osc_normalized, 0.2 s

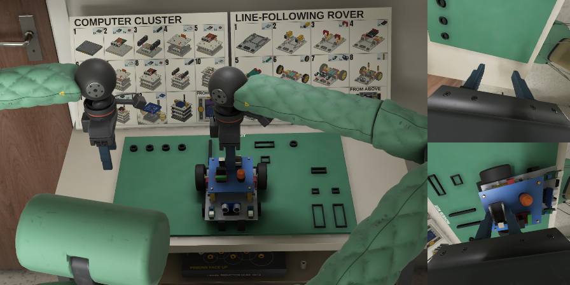R 680 -77 95, 0 0 -100, -98 -19 0, 29. L 590 186 149, 0 0 -100, -98 -20 0, 60. Camera -555 -355 1190, 75 19 -64, 21 -98 -4

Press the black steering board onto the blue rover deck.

[0.006, -0.001, 0.046, 0.000, 0.000, 0.000, 0.21, 0.005, -0.001, -0.003, 0.000, 0.000, 0.000, -0.08]
